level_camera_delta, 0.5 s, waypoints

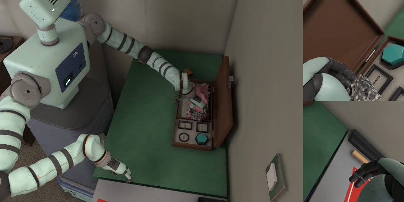R -132 903 423, 0 100 0, 92 0 -39, 44, tips 13 11 104, 18 68 105, 3 68 105. L 205 933 747, -1 100 -1, -95 0 30, 39, tips 13 -13 104, 18 -64 105, 3 -64 105. Base. Camera 1025, -1 75 67, 100 2 0

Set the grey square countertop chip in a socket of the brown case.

R500500500500500500499t500499500i501500500 L524530468501484499486t501484497i500511498m500506498 B500500500
